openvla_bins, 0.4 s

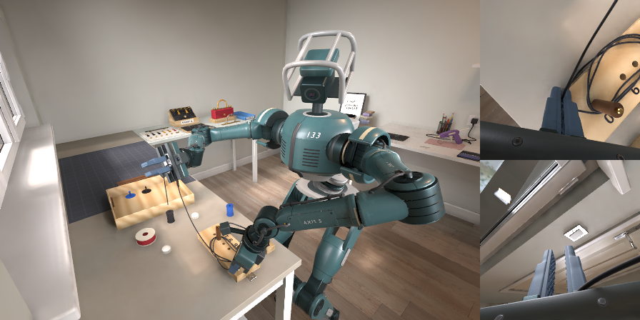R -235 23 623, -37 17 -91, 36 93 3, 14. L -18 308 686, -42 76 49, 31 -39 87, 1. Base. Camera 604, -3 -92 -39

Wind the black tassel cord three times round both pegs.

128 128 128 128 128 128 33 91 118 164 128 128 128 0 128 128 128
